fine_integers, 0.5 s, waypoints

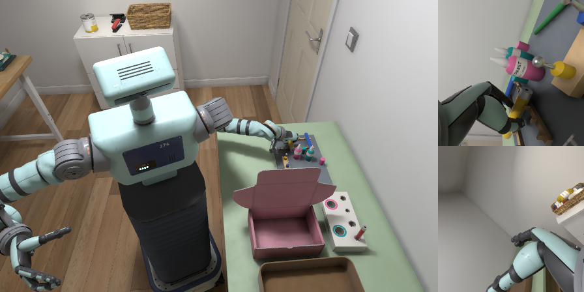R 413 -244 1268, 29 95 10, 96 -29 -2, 81, tips 13 -10 103, 18 89 104, 3 90 105. L -9 637 832, -33 33 -88, -35 -91 -21, 12, tips 13 -21 105, 12 -54 106, 6 -37 62. Base. Camera 751 -40 1804, -65 26 -72, 39 92 -2
41253,-24422,126849,-13479,-9728,-14651,8060,1260,-1034,10330,1783,8897,10428,338,8961,10529,-888,63676,83183,-27684,4421,5607,1193,1278,-2098,10476,1249,-5428,10636,555,-3676,6206,0,0,0

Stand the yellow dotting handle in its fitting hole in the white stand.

41263,-24412,126847,-13483,-9731,-14647,8060,1258,-1031,10331,1784,8896,10429,337,8960,10529,-912,63669,84102,-27689,4421,5609,0,1361,-3112,10257,1508,-3949,10245,555,-3682,6012,1,2,-3
